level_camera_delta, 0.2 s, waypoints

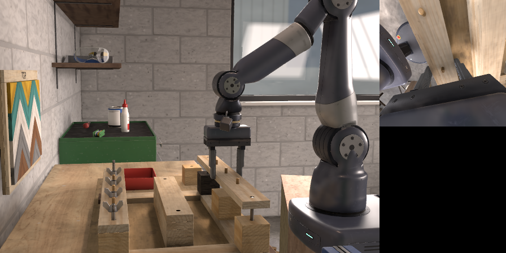R 94 254 1070, -1 100 1, -99 0 -17, 57. Base. Camera 403, 0 13 99, 100 -1 0

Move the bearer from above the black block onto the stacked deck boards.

R482467496499501500487 B500500500
